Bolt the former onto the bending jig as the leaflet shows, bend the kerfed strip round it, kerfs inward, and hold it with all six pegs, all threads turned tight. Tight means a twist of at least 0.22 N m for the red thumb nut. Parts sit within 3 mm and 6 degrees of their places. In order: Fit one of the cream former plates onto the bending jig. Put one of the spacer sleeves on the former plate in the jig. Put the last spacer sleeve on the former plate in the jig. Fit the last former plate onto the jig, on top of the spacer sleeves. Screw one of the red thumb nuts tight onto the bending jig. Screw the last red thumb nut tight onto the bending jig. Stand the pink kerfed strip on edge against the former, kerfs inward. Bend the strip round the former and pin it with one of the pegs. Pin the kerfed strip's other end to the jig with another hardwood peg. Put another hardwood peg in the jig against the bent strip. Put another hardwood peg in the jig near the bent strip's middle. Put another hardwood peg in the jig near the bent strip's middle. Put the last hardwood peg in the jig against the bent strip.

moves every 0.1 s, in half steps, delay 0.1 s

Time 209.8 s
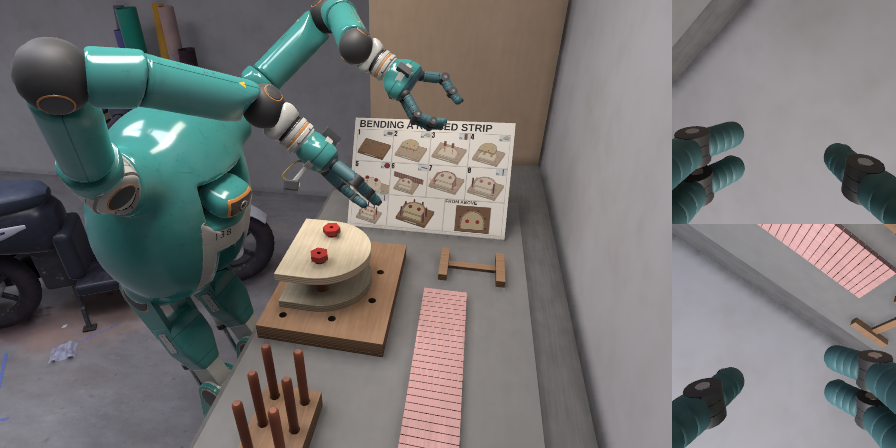C533 R506609434568572485473543586048t500467646i512532647m488532647e408541403 L551592492576556466565445553048t500533646i512468647m488468647e491553585

R416556516490460559500e517548459 L434574521551536537500
R412550520494456558500e515540469 L430568519548540540500
R414536523499454554500e509522483 L426556518543544539500
R420528520504458548500e507516490 L419552519538548541500
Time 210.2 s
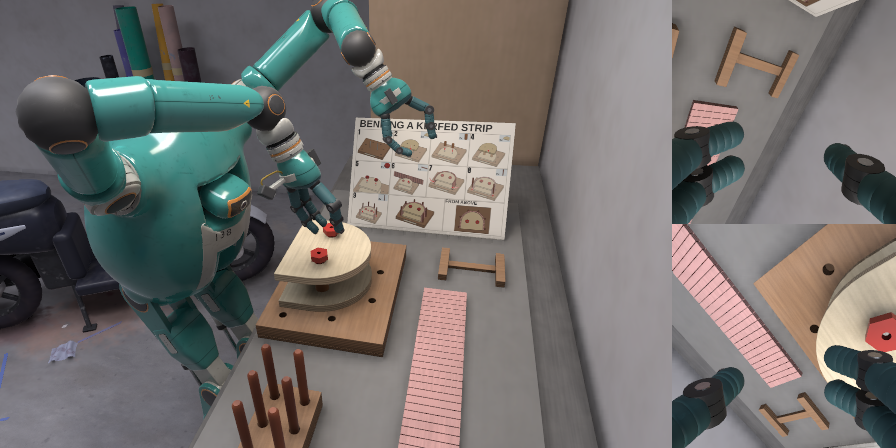C533 R487622438534594492433530568048t500467646i512532647m488532647e411550394 L537609497549585478587453512048t500533646i512468647m488468647e492552582

R430520516504464543500e507512493 L417542518534548542500
R447512508503474533500 L426532521529544539500
R465508503502484523500 L439524520525538535500
R482504501501492510500 L456518517518528527500
